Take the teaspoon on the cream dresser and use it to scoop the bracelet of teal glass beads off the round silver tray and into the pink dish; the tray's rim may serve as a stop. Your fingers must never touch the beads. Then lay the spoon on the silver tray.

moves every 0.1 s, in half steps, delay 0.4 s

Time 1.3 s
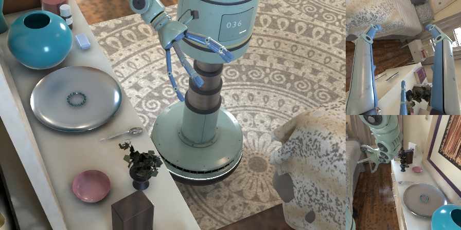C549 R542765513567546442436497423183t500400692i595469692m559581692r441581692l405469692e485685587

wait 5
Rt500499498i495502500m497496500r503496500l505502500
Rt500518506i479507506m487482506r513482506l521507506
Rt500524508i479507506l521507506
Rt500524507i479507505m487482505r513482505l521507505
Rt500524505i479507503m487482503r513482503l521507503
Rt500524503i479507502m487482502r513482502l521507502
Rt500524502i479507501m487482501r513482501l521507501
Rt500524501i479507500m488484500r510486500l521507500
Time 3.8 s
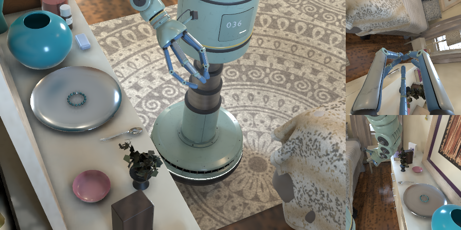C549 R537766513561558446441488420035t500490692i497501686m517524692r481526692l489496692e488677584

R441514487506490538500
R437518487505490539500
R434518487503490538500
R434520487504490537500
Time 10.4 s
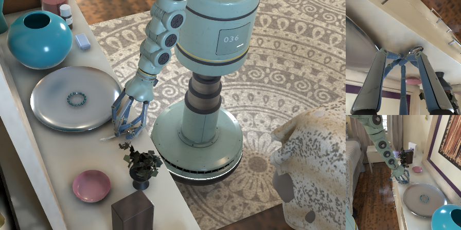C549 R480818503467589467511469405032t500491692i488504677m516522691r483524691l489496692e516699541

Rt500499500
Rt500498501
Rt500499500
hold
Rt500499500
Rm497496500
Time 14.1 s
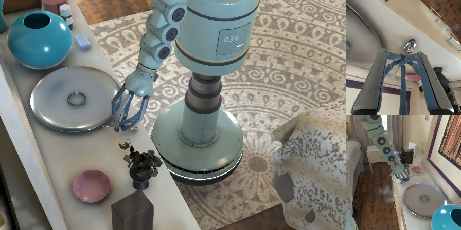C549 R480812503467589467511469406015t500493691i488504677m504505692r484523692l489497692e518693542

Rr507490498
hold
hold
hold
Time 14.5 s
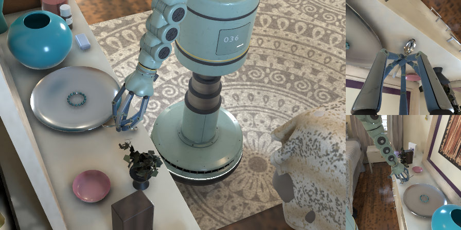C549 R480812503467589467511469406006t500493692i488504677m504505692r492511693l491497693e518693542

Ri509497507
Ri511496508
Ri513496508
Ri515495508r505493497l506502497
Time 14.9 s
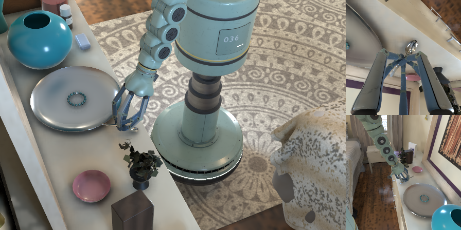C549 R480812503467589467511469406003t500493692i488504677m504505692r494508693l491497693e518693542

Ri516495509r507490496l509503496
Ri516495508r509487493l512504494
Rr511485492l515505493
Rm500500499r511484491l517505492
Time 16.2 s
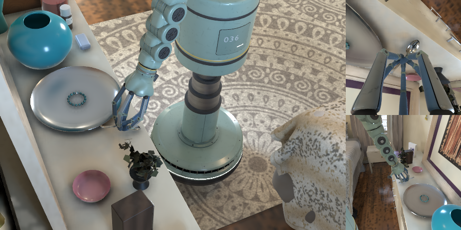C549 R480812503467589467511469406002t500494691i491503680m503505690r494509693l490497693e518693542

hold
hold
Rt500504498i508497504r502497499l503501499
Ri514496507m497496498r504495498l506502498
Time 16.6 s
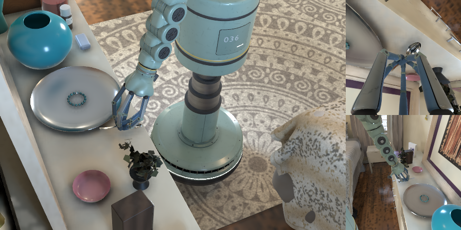C549 R480812503467589467511469406000t500495691i489504680m503504689r495508692l491497692e518693542

Ri518494509r505492498l508503497
Rr508489496l511504496
Ri518494509r510487494l514505494
R500496500r511485492l517506493
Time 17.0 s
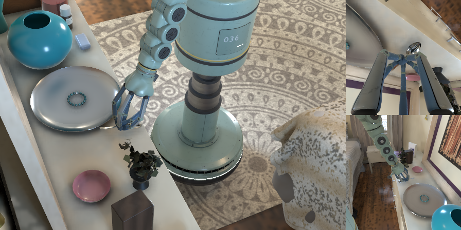C549 R480812503467589467511469406002t500495691i489503680m503505690r494508693l491497693e518693542

R500490500
R500484500
R500480500
R499486502
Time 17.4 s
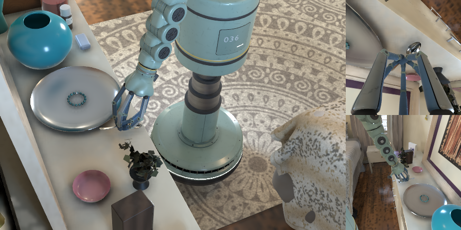C549 R480812503467589467511469406001t500495691i491503680m503505690r495507693l491497693e518693542

R501496503
hold
hold
hold
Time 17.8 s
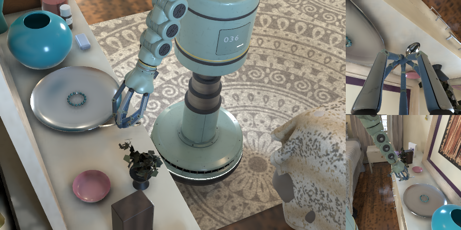C549 R480808502467589467511469406001t500495691i491503680m503505690r495507693l492497693e519690543

hold
R472482520499510509500
R444466540496520517500
R428462553497522519500
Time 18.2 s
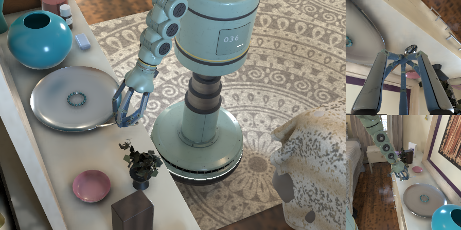C549 R480809503467589467511469406001t500495691i492503680m503505690r495507693l492497693e519690543

R421468553498520518500
R420474555498520518500
R419480556498520518500
R418486558499518516500
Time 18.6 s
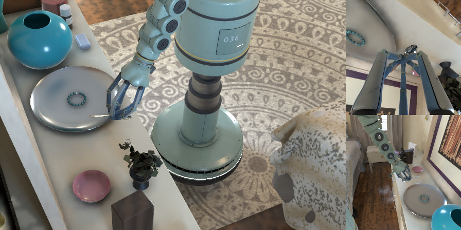C549 R470803510457585469504468405001t500495691i492503680m503505690r495507693l492497693e520688545

R418492561499518516500
R418500561498520518500e470528509
R420508555498522521500
R429526549497526522500
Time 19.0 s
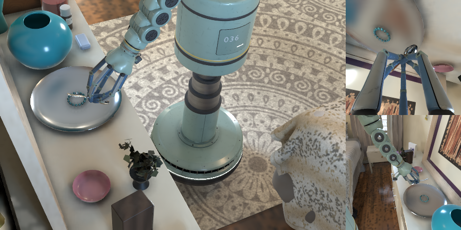C549 R455799520445579474496466406001t500495691i492503680m503505690r495507693l492497693e518688548

R444538540496526524500
R468530522498516518500
R488510507
Re496502499
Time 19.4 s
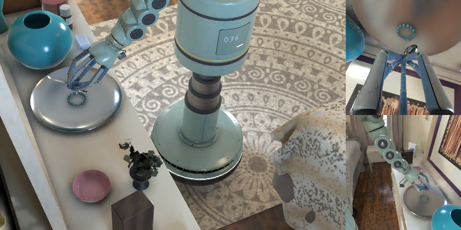C549 R437799533433572482487464408001t500495691i492503680m503505690r495507693l492497693e511693551

hold
hold
R508514496509504501500
R514528493518508502500
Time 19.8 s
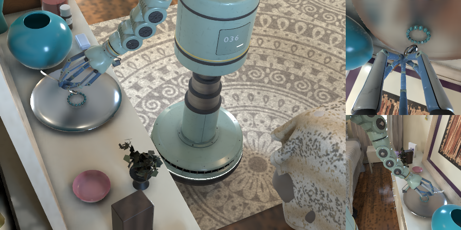C549 R431804538425565487482461410001t500495691i492503680m503505690r495507693l492497693e509704548

R514532493
R510528499504502501500
R506520502
R509512497
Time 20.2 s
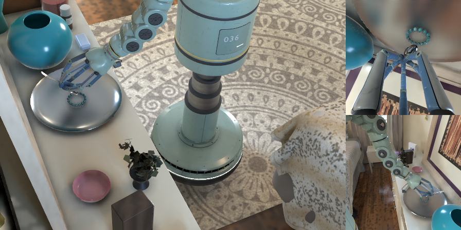C549 R432807537424565494479467408000t500495691i492503680m503505690r495507693l492497693e510707545

R517504497
R524500497
R528498497
R530500498
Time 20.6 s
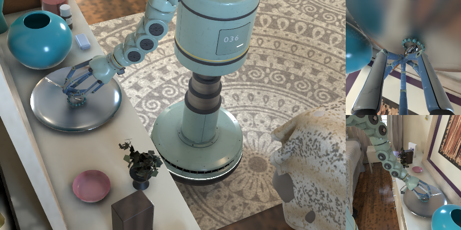C549 R434812537424565496478469407000t500495691i492503680m503505690r495507693l492497693e511711543

R530502498
R530502498
R530500498
R528500497
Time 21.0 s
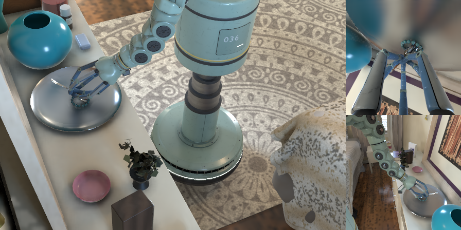C549 R440811536424565495479468408000t500495691i492503680m503505690r495507693l492497693e516711541

R528500497
R530500498
R530500498
R528502497
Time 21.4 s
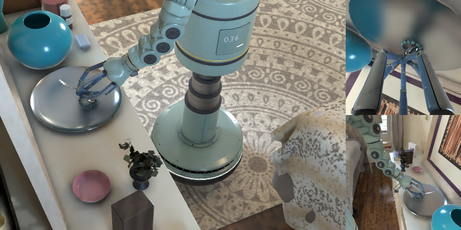C549 R446811536424565495479469407000t500495691i492503680m503505690r495507693l492497693e522711539

R526502498
R522502500
R514500500
R510500499
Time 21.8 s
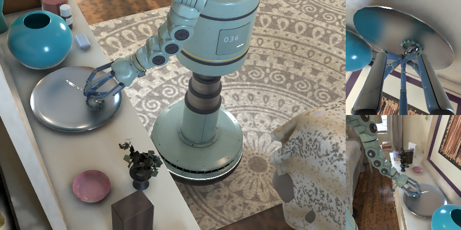C549 R451811535424565495479468408000t500495691i492503680m503505690r495507693l492497693e527710537

R503498499501500498500
R494496501
R487488501
R487482501
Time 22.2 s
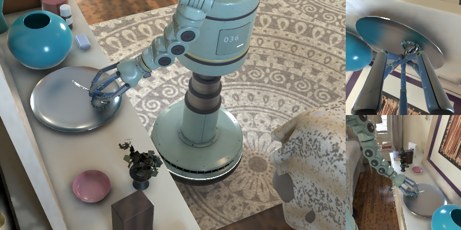C549 R455811535424565495479468408001t500495691i492503680m503505690r495507693l492497693e531710536

R480482501501500503500
R472486503499500504500
R462492503499500504500
R459496504501500506500
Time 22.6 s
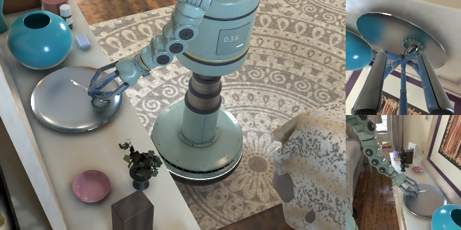C549 R454809535425566496478469407000t500495691i492503680m503505690r495507693l492497693e530708537

R461502505501500506500
R467506502499500504500e482520505
R477512502e486522503
R486518500499498502500e487522501
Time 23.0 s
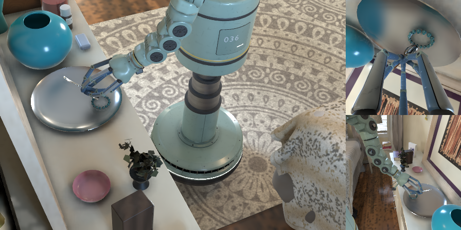C549 R446807536423563496479469407000t500495691i492503680m503505690r495507693l492497693e524708539

R496518499
R504514501
R506502499
R506504499
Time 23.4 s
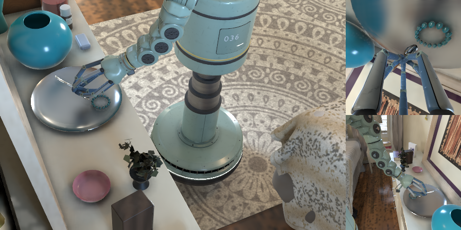C549 R441809536421561496480468407000t500495691i492503680m503505690r495507693l492497693e520712539

hold
hold
hold
R505500496
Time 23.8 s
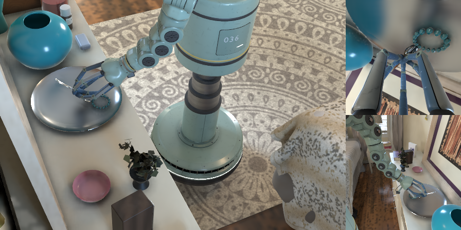C549 R441811537421561496480468407000t500495691i492503680m503505690r495507693l492497693e520713539

R511500495
R511500495
R508500498
R508500498
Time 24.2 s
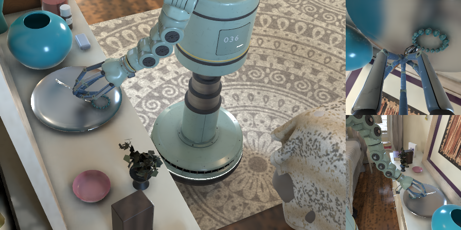C549 R442812536421561496481468407000t500495691i492503680m503505690r495507693l492497693e521714539

R508500498
R506496499
R504492501
R503486499
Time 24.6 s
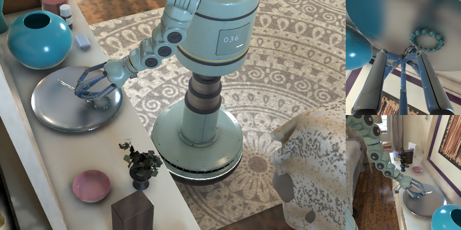C549 R444811536421561496481468407000t500495691i492503680m503504690r495507693l492497693e523713538

R504482501497498501500
R507480500
R509480501
R512480501
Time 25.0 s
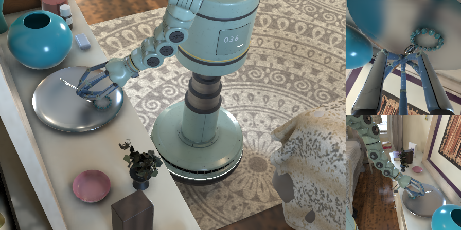C549 R445810536421561496481468407001t500495691i492503680m503505690r495507693l492497693e524713538

R514478500500500500500
R517478499i504499504m496495497r502498498l503501498
R518480498498500499500i504499505m493491495r502497496l505502497
R521482497m490487492l506502496
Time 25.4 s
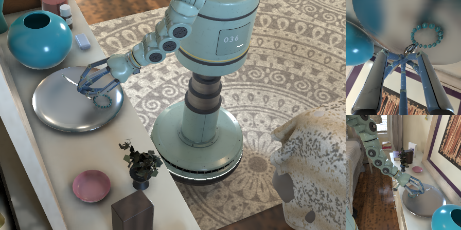C549 R446805535421561494482467407001t500494691i492503680m503505690r495507693l492497693e527708538

R523482498500498500500t500506497i506498506m492489493r504494495l509503495
R520486499t500507497i510497507m494492496r507490495l511504494
R517490499498498499500t500511494i514495508m494492495r509487494l514505493
R507496500494498491500
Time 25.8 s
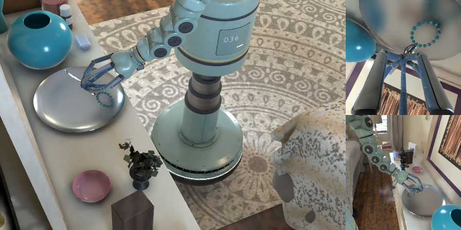C549 R450801535421561493482466408000t500495691i490503680m502503689r494509692l491497693e532704539

R499502502491494482500
R492508504488494475500t500504498i507498504m499498499r503496499l504501499
R489512505488494471500t500508498i512496508r504494499l507502499
R488510504488494468500t500511496i515495508r506491498l510503498
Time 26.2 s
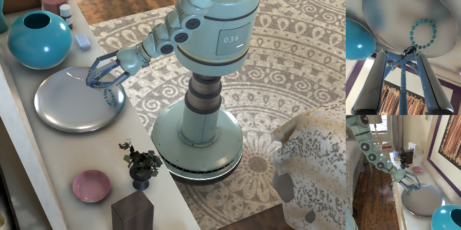C549 R454799534423563490483464408000t500496690i490503680m501502689r494508692l491497692e535701540

R486508503489496466500t500513495i518494509r509488496l513504496
R487510501491496467500i518494509r510486493l516505493
R487512501492496468500t500513494r510486492l516505492
R489514502496498466500
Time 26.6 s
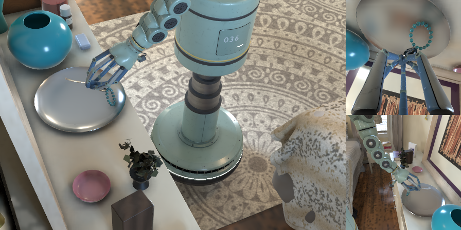C549 R453801535438576481479461410000t500497691i490503680m502503689r494508694l491497693e518692550

R487512501498500467500
R488512499499500466500
R490514501501498467500
R492514502503498466500
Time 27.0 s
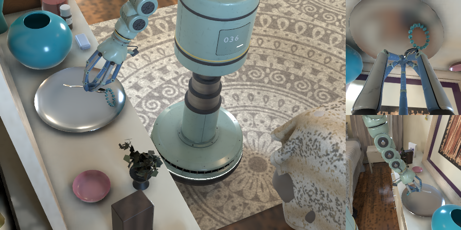C549 R452804535457587477471462412000t500497690i490503680m503503690r495507694l492497693e501686562

R492514497503500466500
R492516497506500466500
R495516497505498467500t500502498i506498505r502497497l503501498
R498518496502498472500i509497506r503496496l505502496
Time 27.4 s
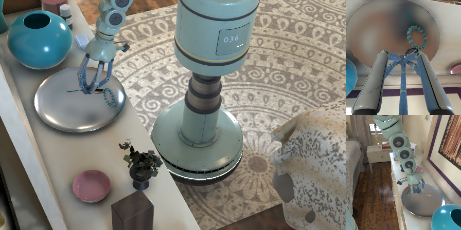C549 R451808535479595479463472411000t500497690i490503680m503503690r495507694l492497693e489687567

R501518498499498480500i512496508l506502496
R507516500498498492500t500503499i515495509r506492495l509503495
R510516499499500502500i517494509r508489494l507502497
Rr510487493l504501499
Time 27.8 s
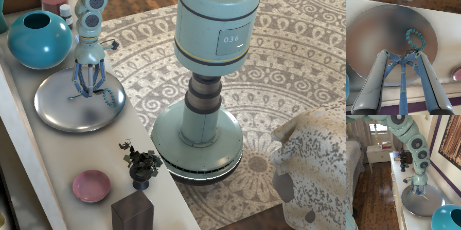C549 R451811535501599483458485410000t500497690i489504679m502503690r494508693l491497693e478694567

hold
Ri511496508r502498500l503501500
Ri513496508
Ri516495510
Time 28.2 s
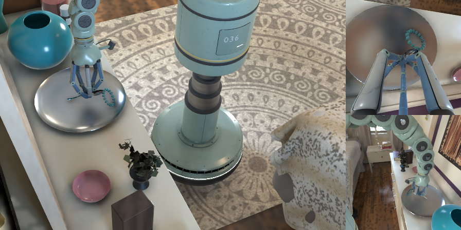C549 R451812535503598482458485410000t500497690i487504677m502503689r495507692l491497692e477695568

Ri517494510
R500500500500500500500
hold
Ri517494509r503496498
Ri517495509r505493497
Rr507491495
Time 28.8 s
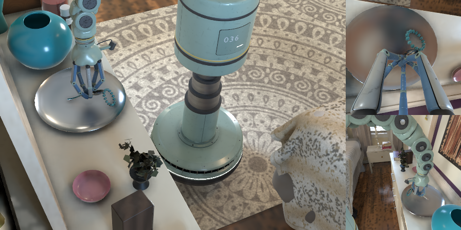C549 R452812535503598482458485410000t500496691i487504676m503504690r494508693l490497693e477695568

Rr508488494
R507510497r510487492
R511516495i516495509r510486492
R511518495r511485491
R509516497i516495509r509487493
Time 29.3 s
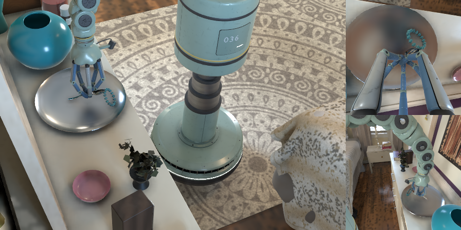C549 R451811535504598482458485410000t500496691i490503678m503504690r495507693l490497693e477694568

Rt500505497i513496507r504494497l506502497
Rt500508496i511497507r502497499l509503495
Rt500511494i508497506r502498499l512504494
Rt500514493i506498506l514505493
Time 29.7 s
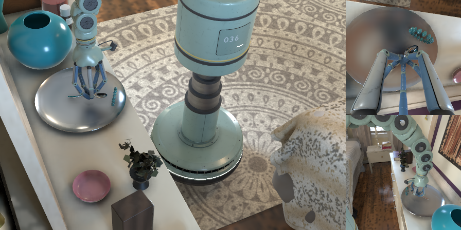C549 R453814535504598482458486410000t500496691i492502679m503504689r495507692l490497693e477695568

Rt500516493i504499505l516505493
Rt500516492i502499504r503496498l507502497
Rt500502499i504499505r502497498l502501499
Rt500502499m495493496r505494497
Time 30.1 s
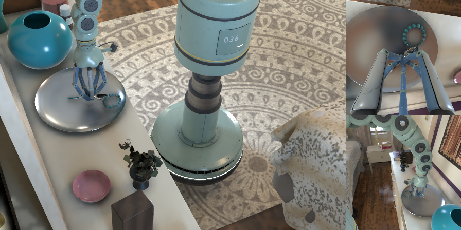C549 R453814535503598482458485410000t500497690i492503679m503504690r494508693l491497692e478696567

R498496499503496509500m493490495r507491496
R498488496506492523500t500505497i509497506m492489493r509488494l504501499
R498484496507490533500t500508496i512496508m496495497r510486493
R494484498506490538500t500510495i514495508m498497498r505493496l506502498
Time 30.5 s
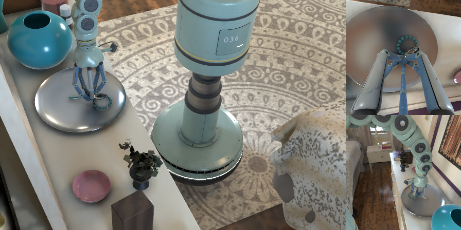C549 R453814535503598482458485410000t500497690i490503679m503504690r494508693l491497692e478696567

R489486498506490538500t500512495i517494509m498498499r503496498l509503497
R491490496506488538500
R485494497504490537500
R481494497504490537500t500503498i508497506l503501499
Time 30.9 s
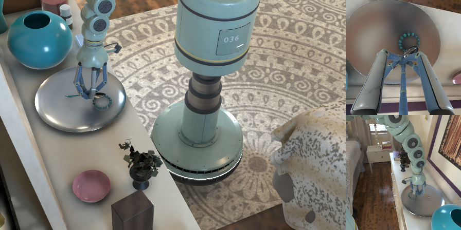C549 R450811534483597485468480407000t500497690i490503680m502503689r495507693l490497693e488691562

R482500498504490537500t500505497i510497507r505493497
R483502496503490538500t500506496i512496507r507491495
R487506498500490539500t500508495i514495508r509488493
R493508500500490539500t500510495i517494509r510487493e598582476
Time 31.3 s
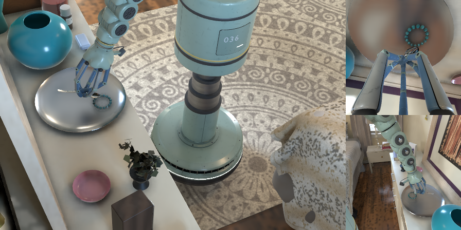C549 R446809534460590486481476405000t500497690i490503680m503504690r494508693l491497693e501692555

R499510497500490539500t500511495i518494509r511486492l506502497e594584481
R506512499498490539500e574584482
R505510503498492535500e552566484
R507508507498494528500e526550483
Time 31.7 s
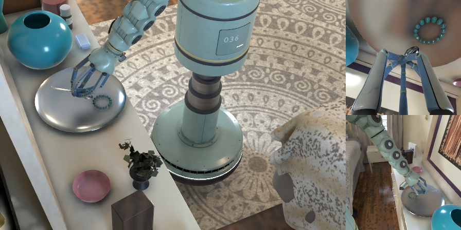C549 R441809533441579483494474404000t500497689i490503680m503504690r495507693l490497693e513700549

R508508506501498517500e510534485
R504504505500500507500
R502502501
hold
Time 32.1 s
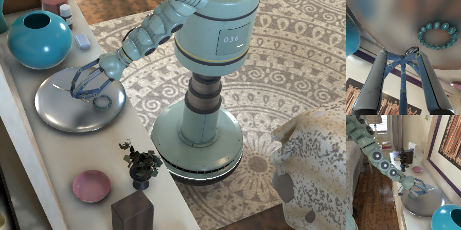C549 R441809532423560477508473404000t500497690i490503679m503504690r495507692l491497693e528717545

hold
hold
R502504501504504501500
R503508499507506497500
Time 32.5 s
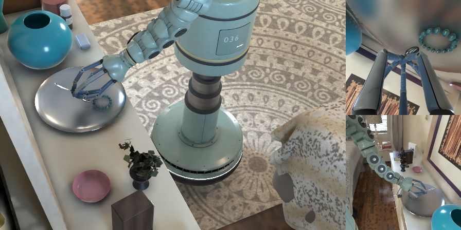C549 R441809533422557476509473404000t500497690i490503679m503504690r495507692l491497693e529719544

R507510497
R507506500
R512504501
R512500501
R512500501
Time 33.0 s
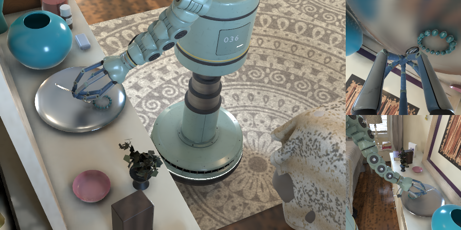C549 R442811533421558480507476403000t500497690i490503679m503504690r495507692l491497693e529719543

R512500501
R512500503
R513500502
R510500499
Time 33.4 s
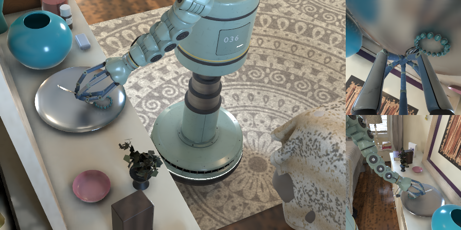C549 R444812533422559480507476403000t500497689i490503679m503504690r495507692l491497693e531719543

R507500500t500503499i507498506r502497498l503501499
R506494499t500505498r504495497l504501498
R506490499t500508497i509497506r505493496e505486496
R506486499t500510496i512496508r507490495l504501499
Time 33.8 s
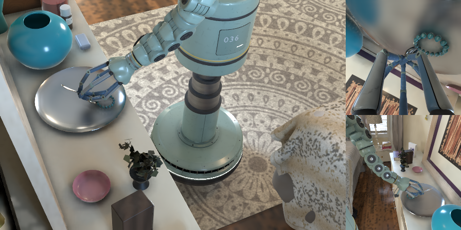C549 R447812533422559480507476403000t500497690i491503679m503504690r495507692l491497693e534720542

R506484502t500511495i514495508r509488493
R508480503t500512495i517495509r511485492
R508478503
R509476501t500502498i505498504r502497499l504501498
